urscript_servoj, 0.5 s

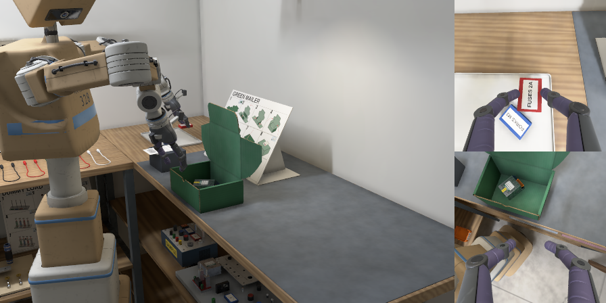R joints 108 42 -109 134 -58 -10 -127, 348 -170 182, 25 29 -92, 60 -80 -9, 48, tips 0 -33 146, 0 32 146. L joints 94 77 -121 75 -35 -4 -157, 435 652 90, 47 19 -86, 37 -93 0, 34, tips 0 25 146, 0 -25 146. Torso joints 580. Base. Camera 301 -1567 659, 14 94 -30, 99 -15 -2
servoj([1.8851, 0.7315, -1.9080, 2.3322, -1.0163, -0.1831, -2.2099]) # right
rq_move(157) # right
set_thumb([0.000, -0.033, 0.146]) # right
set_index([0.000, 0.032, 0.146]) # right
servoj([1.6377, 1.3426, -2.1205, 1.3162, -0.6032, -0.0760, -2.7477]) # left
rq_move(186) # left
set_thumb([0.000, 0.025, 0.146]) # left
set_index([0.000, -0.025, 0.146]) # left
set_torso([0.580])
set_base([0.000, 0.000, 0.0000])

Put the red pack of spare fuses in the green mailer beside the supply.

servoj([1.8848, 0.7304, -1.9079, 2.3304, -1.0162, -0.1826, -2.2104]) # right
rq_move(156) # right
set_index([0.000, 0.033, 0.146]) # right
servoj([1.6902, 1.4223, -2.0334, 1.8668, -0.7548, -0.3440, -2.6920]) # left
rq_move(217) # left
set_thumb([0.000, -0.003, 0.134]) # left
set_index([0.000, 0.014, 0.127]) # left
